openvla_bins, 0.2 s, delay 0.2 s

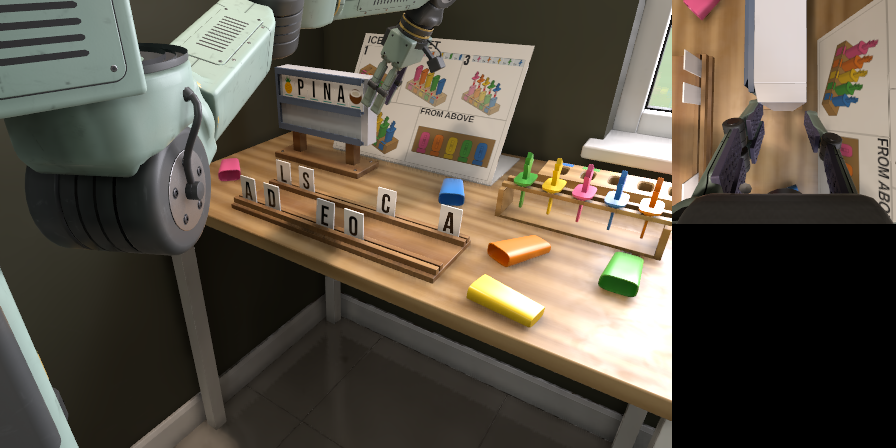R 94 -263 1005, -35 66 66, 60 -39 70, 46. Camera 426, -2 -88 -48

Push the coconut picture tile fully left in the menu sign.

125 127 130 128 128 128 98
